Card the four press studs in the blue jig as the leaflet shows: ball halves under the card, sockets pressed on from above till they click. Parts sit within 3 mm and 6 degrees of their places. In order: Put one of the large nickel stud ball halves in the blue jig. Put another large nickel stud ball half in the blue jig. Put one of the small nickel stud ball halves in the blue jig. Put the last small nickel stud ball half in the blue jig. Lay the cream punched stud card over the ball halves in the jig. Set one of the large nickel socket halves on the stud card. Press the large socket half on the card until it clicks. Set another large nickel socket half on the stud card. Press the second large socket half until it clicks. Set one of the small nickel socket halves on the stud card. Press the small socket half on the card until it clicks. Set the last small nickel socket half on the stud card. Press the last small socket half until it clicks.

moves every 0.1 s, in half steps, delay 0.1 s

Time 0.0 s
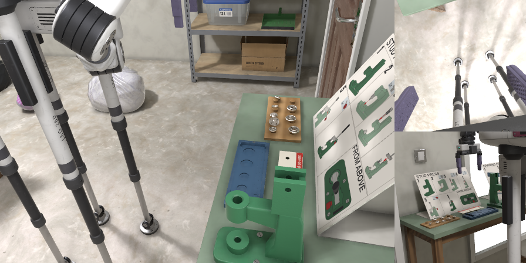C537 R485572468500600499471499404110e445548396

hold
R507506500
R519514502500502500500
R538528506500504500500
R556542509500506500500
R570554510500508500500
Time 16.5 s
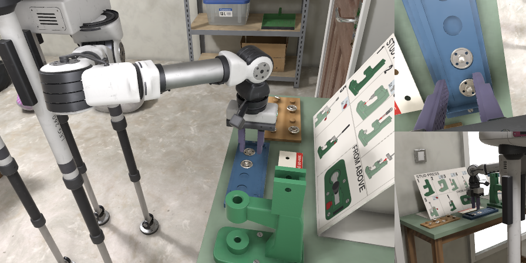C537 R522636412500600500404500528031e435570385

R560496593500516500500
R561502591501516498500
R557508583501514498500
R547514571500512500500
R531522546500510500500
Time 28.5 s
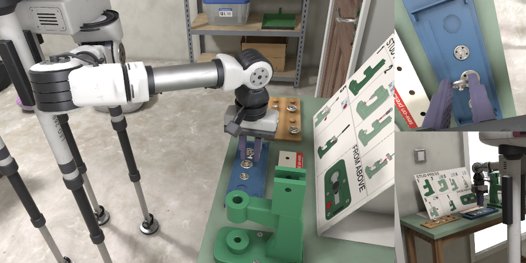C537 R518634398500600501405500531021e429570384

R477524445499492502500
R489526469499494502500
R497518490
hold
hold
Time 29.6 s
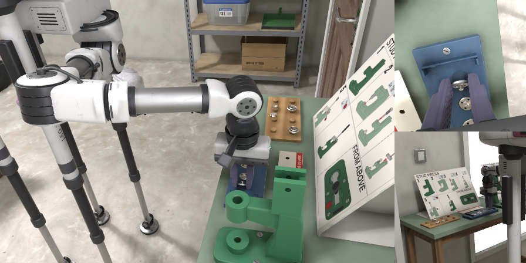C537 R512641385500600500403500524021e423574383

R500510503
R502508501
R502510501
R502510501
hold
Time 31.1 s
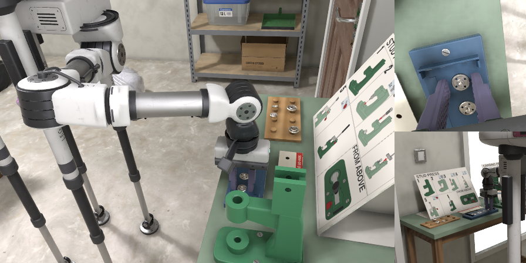C537 R513643386500600500403500524028e423576383

hold
R502488501
R508474503500500500540
R534464508
R562468517500502500500
R588482524
R598494526500502500500
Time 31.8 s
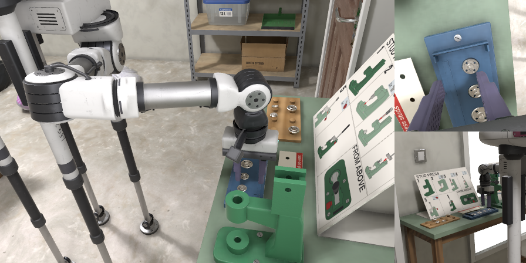C537 R519638387500600500403500524048e429573383

R596502525500502500500
R583508523500502500500
R556516515
R531520509
R512514501
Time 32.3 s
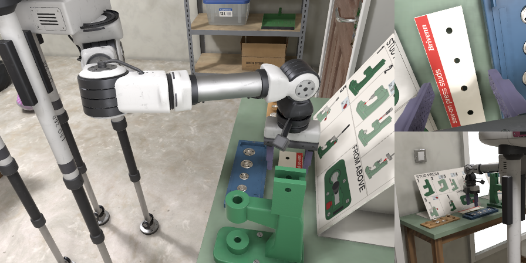C537 R540638393500600500403499526068e451575387

hold
hold
hold
hold
R499508502
R500516503
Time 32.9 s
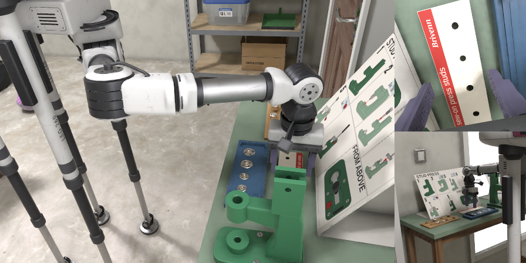C537 R542640393500600500403500526068e452576387

R499520502
R499518502
R499514502
R500510500
hold
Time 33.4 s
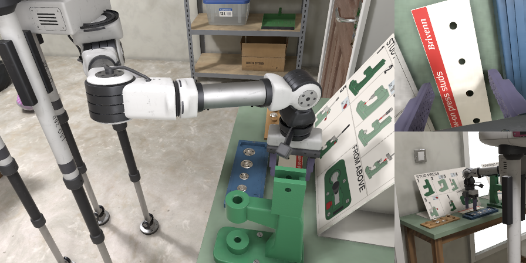C537 R542644394500600500403500526068e452578387

hold
R500500500500500500497
hold
R500500500500500500496
hold
R500500500500500500497
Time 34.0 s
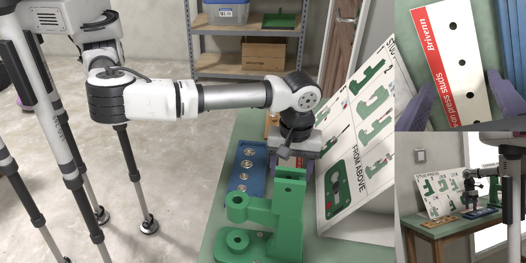C537 R542645394500600500403500526064e452579387

hold
R500500500500500500497
hold
R500500500500500500497
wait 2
R500486500500500500496
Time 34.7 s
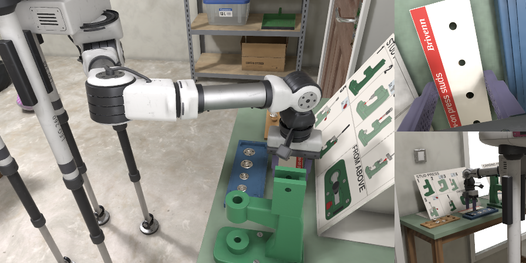C537 R542645394500600500403500526057e452579387

R496474502500500500509
R478464506
R455466513
R432474521500498500500
R416488524
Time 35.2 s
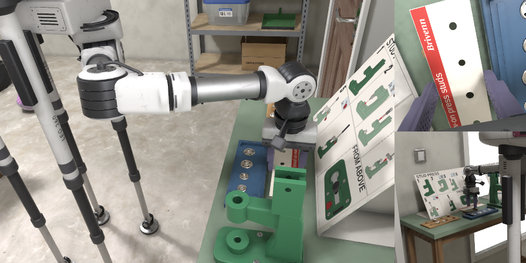C537 R537639395500600500403500526057e448575386

R419502524
R432508521
R454514515502498501500
R474516508
R490512503
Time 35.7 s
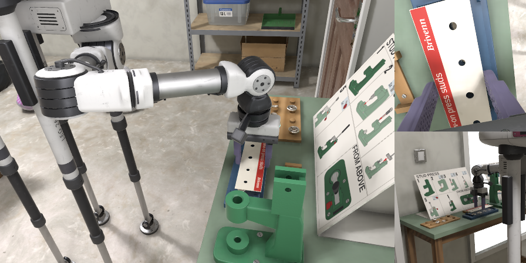C537 R520639400500600500403500525057e431572384

R497506500
hold
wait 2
R500504500
R500508500
R500510500
